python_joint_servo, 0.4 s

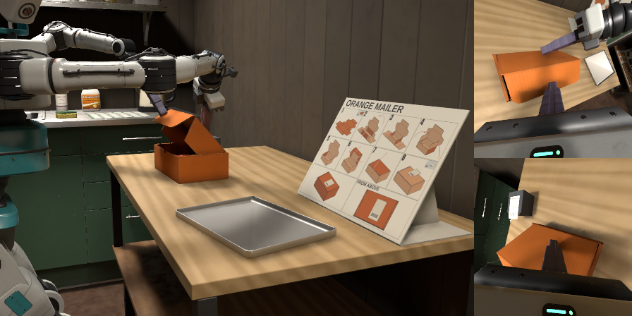R joints 91 29 -84 69 107 -66 39, 625 -64 971, 20 53 -82, 1 -84 -54, 0. L joints 120 34 -113 104 116 -41 49, 503 -3 1027, 26 -57 -78, -28 -82 50, 0. Torso joints 322. Base. Camera -113 -1413 1169, 53 83 -19, 84 -54 0
right.servo_j([1.588, 0.510, -1.473, 1.198, 1.863, -1.154, 0.681])
right.gripper.move(0.000)
left.servo_j([2.102, 0.596, -1.976, 1.820, 2.017, -0.715, 0.863])
left.gripper.move(0.000)
torso.move(0.322)
base.move(0.000, 0.000, 0.000)

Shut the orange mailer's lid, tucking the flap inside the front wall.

right.servo_j([1.586, 0.510, -1.476, 1.197, 1.862, -1.158, 0.680])
left.servo_j([2.096, 0.588, -1.981, 1.818, 2.003, -0.699, 0.875])
